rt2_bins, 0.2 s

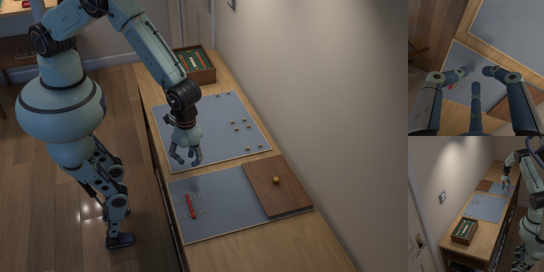R 338 -474 113, 0 1 -100, 100 -1 0, 28, tips 0 -22 147, 19 11 147, -19 11 147. Base. Camera 178 -1275 952, 19 71 -67, 96 -28 -3

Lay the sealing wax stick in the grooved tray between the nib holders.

0 119 90 129 128 128 128 205 128 128 128 128 128 128 128 128 128 128 128 128
